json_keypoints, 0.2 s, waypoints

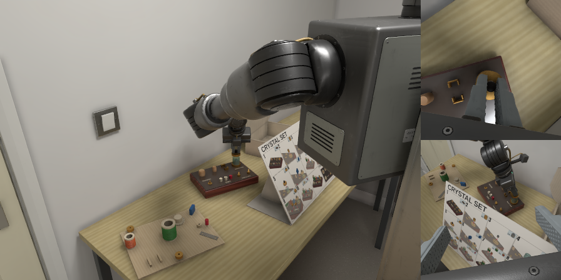R 494 -161 401, 25 80 -54, 97 -21 14, 110. L 688 108 115, 40 -14 -90, -32 -95 0, 12. Base. Camera -420 532 709, 87 -25 -42, -29 -96 -3
{"right": {"points": [463.9, -257.7, 465.5, 430.7, -147.8, 391.7, 556.6, -174.7, 409.6]}, "left": {"points": [639.7, 124.1, 223.8, 683.1, 92.8, 115.2, 693.1, 122.7, 115.2]}, "base": [0.0, 0.0, 0.000]}

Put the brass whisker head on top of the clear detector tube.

{"right": {"points": [463.6, -257.1, 465.8, 430.5, -147.2, 392.0, 556.4, -174.1, 409.8]}, "left": {"points": [639.9, 124.0, 223.5, 684.1, 93.9, 115.1, 693.2, 121.1, 115.0]}}
